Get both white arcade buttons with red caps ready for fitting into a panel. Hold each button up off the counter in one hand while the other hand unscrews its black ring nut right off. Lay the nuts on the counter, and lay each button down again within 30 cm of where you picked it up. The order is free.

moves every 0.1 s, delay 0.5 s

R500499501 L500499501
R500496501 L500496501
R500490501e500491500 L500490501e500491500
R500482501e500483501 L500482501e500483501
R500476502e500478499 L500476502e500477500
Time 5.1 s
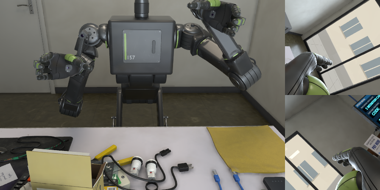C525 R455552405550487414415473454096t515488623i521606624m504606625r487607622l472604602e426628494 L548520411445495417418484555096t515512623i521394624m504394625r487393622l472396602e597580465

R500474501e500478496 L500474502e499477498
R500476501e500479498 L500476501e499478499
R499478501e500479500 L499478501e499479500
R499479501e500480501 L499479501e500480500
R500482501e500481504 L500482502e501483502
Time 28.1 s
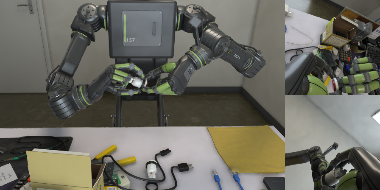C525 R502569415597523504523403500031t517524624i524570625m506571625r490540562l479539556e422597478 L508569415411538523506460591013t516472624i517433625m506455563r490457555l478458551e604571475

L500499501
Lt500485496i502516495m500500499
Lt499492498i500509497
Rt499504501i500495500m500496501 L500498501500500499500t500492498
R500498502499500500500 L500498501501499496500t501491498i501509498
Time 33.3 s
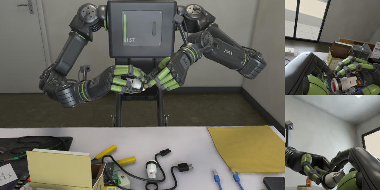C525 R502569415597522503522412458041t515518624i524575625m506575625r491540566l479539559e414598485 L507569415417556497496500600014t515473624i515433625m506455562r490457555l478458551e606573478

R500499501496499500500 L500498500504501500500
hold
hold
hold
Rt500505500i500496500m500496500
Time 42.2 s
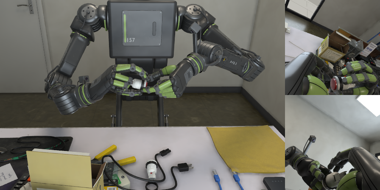C525 R502569415597523504523405479042t515518624i524576626m507576625r490541564l479539558e420599482 L507571415405531507501479598014t515472624i516431625m507455563r490458556l478458551e607578482

R498499500515503501500 L500499503485496500500t505476492r500499500
R500499501509502501500 L500499502491497500500
R500498501 L499499501496499500500
R500499501501501500500
hold
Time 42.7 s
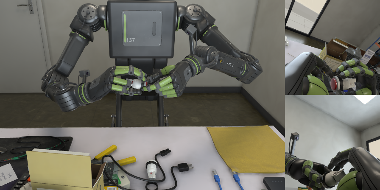C525 R502570415597522504521413455042t515518624i524576626m507576625r490540566l479539560e414598485 L507571415406533494495504600014t515472624i516431625m507455563r490458556l478458551e607584487

hold
R500499501499499500500t500505500i500494500m500495500 L501499501500501500500t502476492
R500498501497499500500 L501500500502502500500
R500498501492498499500t500505500i499493500m500495500 L500500500507503500500
R500499501486497499500t500504500m500495500e517507496 L500499500514504500500
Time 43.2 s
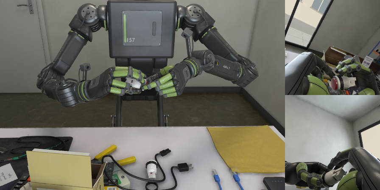C525 R501570415597523503521418447042t515518624i524576626m507576625r490540566l479539560e411597486 L507571415406532489492512599014t517472624i516431625m507455563r490457556l478458551e606587489

R500500500475495500500i500497499m500498499 L500499498525506500500
R500500501465492500500t501509498i500494498m500496498r500501499l500501498 L501500497535508501500
R500499501464491499500t501517496i499491498m499493498r500500497l501500497 L501499497536508501500
R500499501469492499500t501519495i499491498m499492498l501500497 L500499499530508500500
R499498502482496499500t501519495i499490498m500491498r500500497l501500497 L499498501518505500500
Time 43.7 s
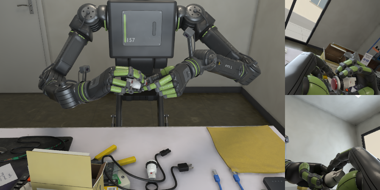C525 R501569415598522503521412458030t515524625i524569626m507569625r490540566l479539560e415599485 L507571415406533496496501600014t517472624i516431625m507455563r490457556l478458551e607582486

R499498502494499500500t501517495r500500497 L499498502
Rt500514496i499492498m500493497r500500497l500500498
Rt500511497i499493498m500494498r500500497l500500498
Rt500507499i499495499m500496499
R499499500501500500500t500503500i500499500m500499500r500500501l500500501 L500499500499500500500
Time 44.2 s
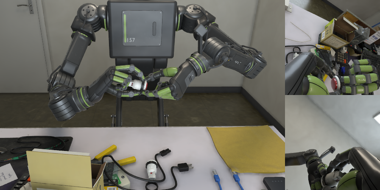C525 R501570415598522503521403513026t515526624i524567625m506568625r491540563l479539556e425596476 L507571414406524525509449585014t517472624i516431625m507455563r490457556l478458551e604573476

R498499501503500500500t500499500i500501500m500501500 L500499501497500500500
R499499501507502500500t500498500i500503500m500503500 L500498502492498500500
R500499501514503500500t500496500i500505500m500505500 L500498502486496499500
R500499502526506501500t500494500i500508500m500506500r500500502l500500502 L500499503475494499500
R500498501535508501500i500505500m500504500e479508523 L500499505465492500500
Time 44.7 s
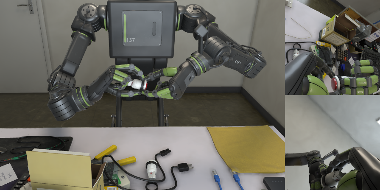C525 R501569415597522503522403513028t515525625i524567626m507569626r491540559l479539554e425596476 L507571415406525525509449585014t516472624i516431625m507455563r490457556l478458551e604573476

R500498501536509501500r500500502 L499498506463492500500
R500499501531508501500t500499500r499500502l500500502 L499497505468493500500t501476492i503524492
R500499501518505500500 L499498503481496500500
Rr500500502l500500502
Rr500500502
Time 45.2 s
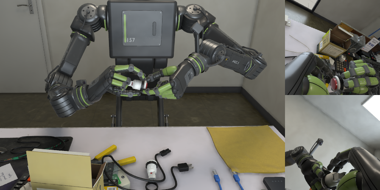C525 R501569415597523504523406474041t515519625i524575626m507575626r491540562l479539556e419599483 L507571415406532506501484599014t517472624i516431625m507455563r490457556l478458551e608577483

R500500501500500500500
R500499501t500506500i499494500m500494500
R500498501499499500500 L500499502501500501500
R500498501497499500500t500505500i500493500m500494500 L500499501503500501500
R500499501492498500500i500498500m500499500 L500499500508501501500
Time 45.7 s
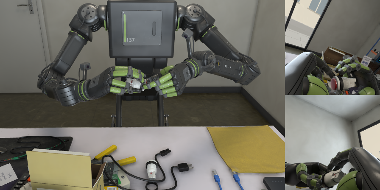C525 R501569415597522503520418446042t515518625i524575626m507576626r490540565l478539559e411597486 L507571415406532490494514599014t515472624i516431625m507455563r490457556l478458551e607585489

R500499501486497499500t500506499i500496499m499497499 L500499499514503501500
R499499501474494499500t501513497i499493498m499494498r500500497l501501498 L501500497526506500500
R499500501464492499500t501510497i499495498m500495498 L501501497536508500500
R499499501463491499500t501510497i499495498m500495498r500500497l501500497 L501500497536508500500
R499498502469492499500t501511497r500500497l500500498 L501500498531508500500
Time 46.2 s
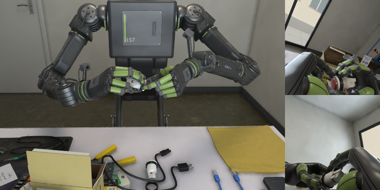C525 R501569415597523504521415451030t515523625i524569626m507569626r490540566l478539559e413598486 L507571415405532492495508600014t515472624i516431625m507455563r490457556l478458551e607584488

R499498502482496500500t501514497i499494499m500494498r500500497l500500498 L501498500519505500500t504476492
R498498502493499500500t501515497i499493499m500493498r500500497l500500498
Rt501516496i499492498r500501497l501501498
Rt501517495i499490497m500492496l500501498 L500499501
Rt501512497i499493498m500494498
